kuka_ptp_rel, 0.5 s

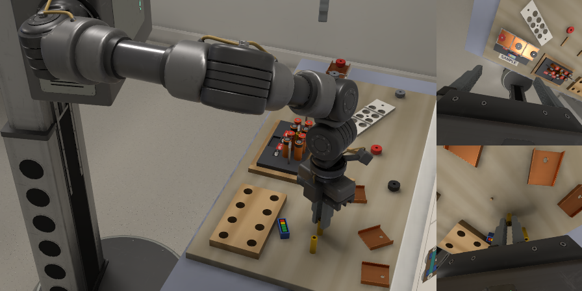R joints 100 26 -126 86 -59 11 -77, 577 -261 57, 0 0 -100, 74 -68 1, 12. L joints 125 30 -121 96 -75 28 152, 546 271 277, 0 0 -100, 0 -100 0, 110. Torso joints 745. Base. Camera 526 -1225 949, -13 79 -60, 99 16 -1

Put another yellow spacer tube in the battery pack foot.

R: PTP_REL {A1 3.37, A2 -0.13, A3 1.44, A4 2.57, A5 -2.72, A6 1.51, A7 1.87}
R: GRIP(9.1)
L: PTP_REL {A1 0.11, A2 0.21, A3 0.06, A4 0.34, A5 0.00, A6 -0.08, A7 0.14}
